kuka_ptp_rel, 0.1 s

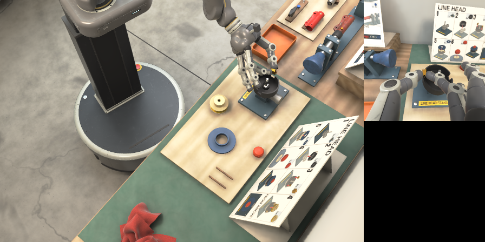R joints -51 41 -2 124 57 -60 95, 578 373 142, 87 21 -45, 25 -97 3, 5, tips 0 -15 175, 30 97 175, 0 13 177, -30 96 175. Torso joints 892. Camera 1171 -296 1477, -40 20 -89, 55 84 -5

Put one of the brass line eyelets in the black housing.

PTP_REL {A1 -0.41, A2 0.64, A3 -0.22, A4 -0.03, A5 0.58, A6 -1.38, A7 0.33}
GRIP(0.0)
